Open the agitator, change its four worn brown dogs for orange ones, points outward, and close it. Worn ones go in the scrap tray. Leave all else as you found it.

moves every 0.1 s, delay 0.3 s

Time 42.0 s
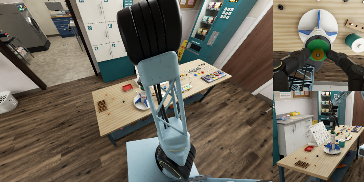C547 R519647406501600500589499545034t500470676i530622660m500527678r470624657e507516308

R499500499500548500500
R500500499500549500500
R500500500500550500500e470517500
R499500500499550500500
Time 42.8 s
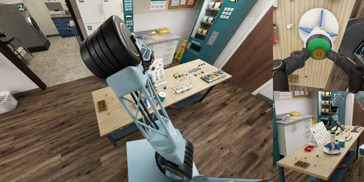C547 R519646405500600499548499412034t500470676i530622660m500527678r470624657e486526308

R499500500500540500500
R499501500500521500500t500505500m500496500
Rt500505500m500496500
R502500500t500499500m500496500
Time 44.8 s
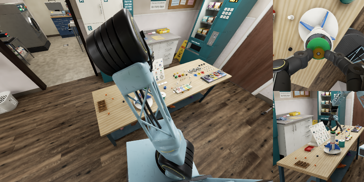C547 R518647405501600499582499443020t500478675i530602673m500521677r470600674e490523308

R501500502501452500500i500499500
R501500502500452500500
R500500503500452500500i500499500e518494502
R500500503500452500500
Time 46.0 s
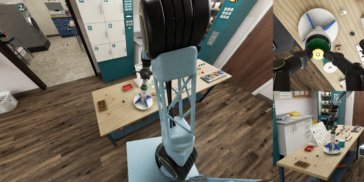C547 R519646406500600500507500600020t500476676i530595676m500519677r470595676e518513309

R498500501501456500500
R498500501500456500500
R498500500500456500500
R499501500500456501500
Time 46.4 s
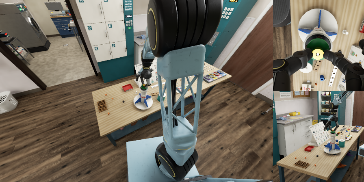C547 R518646406500600501443499582020t500476676i530594676m500519677r470595676e522512310

R499500500500456501500
R499500500500456500500
R499501500500456500500
R499501499500456500500e505500502
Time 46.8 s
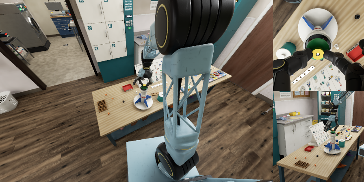C547 R518646406499600500405499531020t500476676i530594676m500519677r470595676e527511310

R499501500500456500500
R499501499500457500500
R500500499499457500500
R500501499499456500500
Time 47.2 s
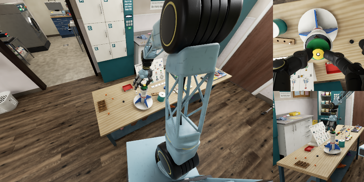C547 R518646406499600500406499467020t500476675i530594676m500520677r470595676e531511311

R500501500500456500500
R501500500500456501500
R501501500500456500500
R501499500500462500500
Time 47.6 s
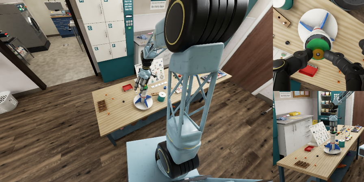C547 R518646405500600499445499417020t500476675i530594676m500520677r470595676e534511312

R501493499500478500500
R500488500
R500483500
R500484499
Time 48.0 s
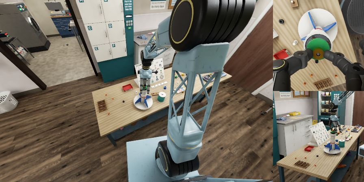C547 R518646405500600499500499400020t500477675i530594676m500520677r470595676e537511313

Rt500507499i500501500m500490497
R500499500500500500500t500507499m500492498
Rt500494504i500530481m500509506r500530481
Rt500497503m500506505
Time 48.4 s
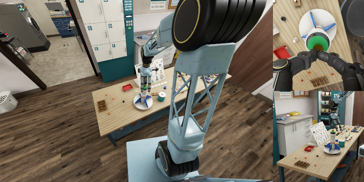C547 R518640405500600499502499400000t500487672i530594676m500507672r470595676e538510310

Rt500500503m500503504
Rm500497501
Rt500504500m500495500
Rt500498500m500503500
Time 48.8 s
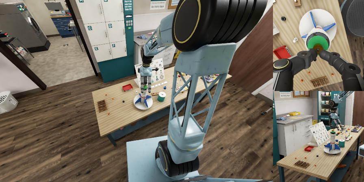C547 R518640405500600499502499400003t500485675i530617664m500511677r470616664e538510310

Rt500493500m500508500
Rt500490500m500512500
Rt500488500m500512500
Rt500488500m500512500
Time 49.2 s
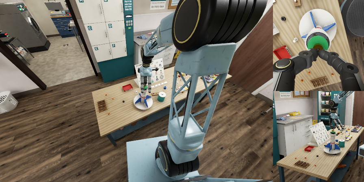C547 R518640405500600499502499400001t500486676i530624657m500511678r470624657e538510310

hold
hold
hold
hold
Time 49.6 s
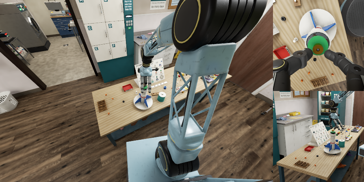C547 R518640405500600499502499400024t500475676i530624657m500523678r470624657e538510310

R500501500
hold
R500501500
hold
hold
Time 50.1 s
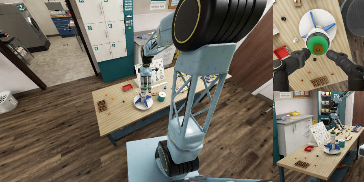C547 R518641405500600499502499400034t500470676i530624657m500528678r470624657e538510310

R500501500500503500500
R500509500500518500500
R500517500500535500500
R500516501500544500500
R500507501500545500500
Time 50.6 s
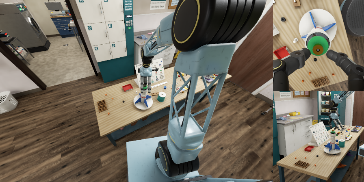C547 R518641405500600499497499400034t500470676i530624657m500528678r470624657e538510310

R500501500500545500500
R500499500500545500500
R499500500500545500500
R500500501500545500500
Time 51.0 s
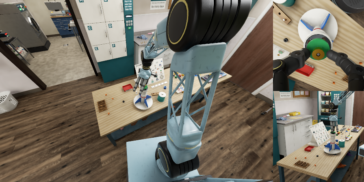C547 R518646405500600499445499416034t500470676i530624657m500528678r470624657e535511312

R500500501500545500500e489500498
R500500501500545500500t500504500m500497500
R499500500500545500500t500506500m500495500
R501499500500542500500m500495500
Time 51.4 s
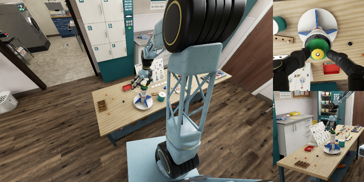C547 R518646406499600500403499477034t500470676i530624657m500528678r470624657e533511312

R500499500500526500500t500501500m500495500
R499500499500509500500m500495500
Rm500495500
R500500500m500495500
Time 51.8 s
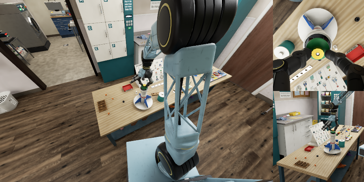C547 R518646406499600500407499538027t500473677i530624657m500524678r470624657e528511311

Rt500508498i500498501m500493498r500499502
Rt500513496i500494505m500485494r500494505
R500500500500497500500t500518494i500493506m500479491r500493506
R500500500500482500500i500492506m500479491r500490508
R500499499500465500500t500517494i500492506m500478491r500493505
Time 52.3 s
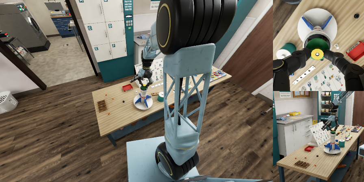C547 R518646406499600501409499541025t500472677i530624657m500520679r470624657e528511311

R500499499500456500500i500492506r500495503
R500500499500454500500i500492505r500498501
R500500499500455500500i500492505
R500500499500455500500i500492505e505500501
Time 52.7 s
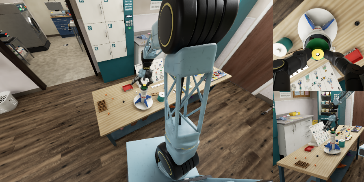C547 R518647406499600500403499524021t500475676i530616664m500519678r470612667e530511311

R501500499500455500500i500492505r500504497
R501500500500455500500i500492504m500477490
R501500500500455500500
R501500500500455500500i500496502
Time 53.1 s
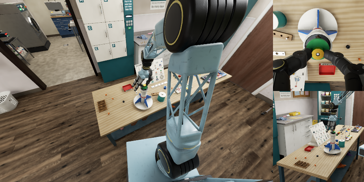C547 R518646405499600500413499451021t500475676i530606671m500520678r470603673e533511312

R501500500500455500500t500515495i500496502
R501496500500465500500
R501490500500483500500
R501486500
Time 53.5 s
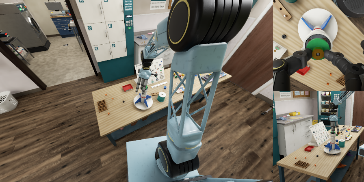C547 R518646405500600499462499407021t500475676i530598675m500520678r470602674e537511313

R501485500
R500489500t500511497m500483494
Rt500507498i500499500m500489496
R500499500
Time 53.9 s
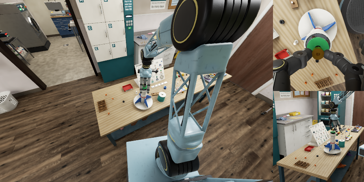C547 R518644405500600499494499400021t500475676i530595676m500520678r470602674e539510311

hold
Ri500501500
R499499499500504500500
R497498497500512500500
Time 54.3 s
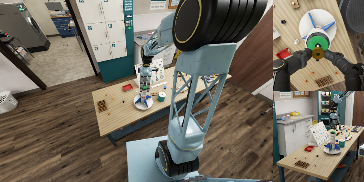C547 R518640405500600499493499400022t500475676i530593677m500520678r470602674e539510310

R495497495500523500500
R493498493500533500500t500509497m500486494
R491499492500539500500t500511497m500482493
R491500491500541500500t500513496m500480492
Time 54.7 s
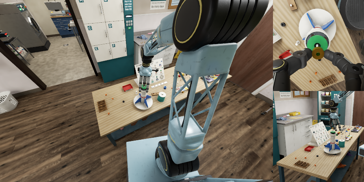C547 R518640405500600499481499402022t500475676i530595677m500520678r470602674e539510309

R491499491500541500500t500514495m500479491e491498491
R491500491500540500500t500515495m500477490
R490500491500539500500
R491500491500539500500
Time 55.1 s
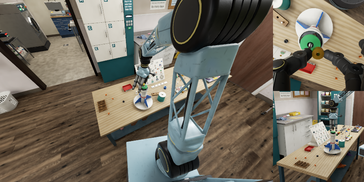C547 R514640401499600499431499428021t500475676i530595677m500520678r470602674e536509306

R491500490500540500500
R490500490499540500500
R491500491499540500500
R492500493500540500500
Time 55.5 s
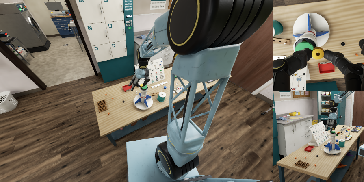C547 R511639398499600500404499471021t500475676i530595677m500520678r470602674e533508303

R493500493500540500500
R493500493500540500500
R492501493500539500500
R492501492500539500500
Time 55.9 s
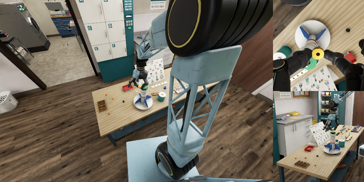C547 R507640394499600500404499530021t500475676i530595677m500520678r470602674e532507300

R492500492500539500500
R492500492500539500500
R492500492500539501500
R492501492500540501500
